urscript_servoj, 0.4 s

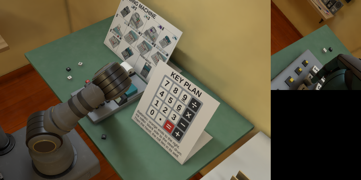R joints 28 50 52 125 0 12 -81, 342 226 67, 1 1 -100, -2 100 0, 12, tips 13 23 104, 13 58 106, 6 37 54. Torso joints 586. Base. Camera -51 -571 1101, 41 52 -75, 79 -61 1
servoj([0.4808, 0.8662, 0.9060, 2.1817, -0.0050, 0.2141, -1.4213])
rq_move(218)
set_thumb([0.013, 0.023, 0.104])
set_index([0.013, 0.058, 0.106])
set_middle([0.006, 0.037, 0.054])
set_torso([0.586])
set_base([0.000, 0.000, 0.0000])

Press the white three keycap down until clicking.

servoj([0.4658, 0.8646, 0.8948, 2.1770, -0.0027, 0.2144, -1.4115])
rq_move(255)
set_thumb([0.013, 0.032, 0.105])
set_index([0.014, 0.047, 0.106])
set_middle([0.005, 0.036, 0.062])
set_base([0.000, 0.000, -0.0001])
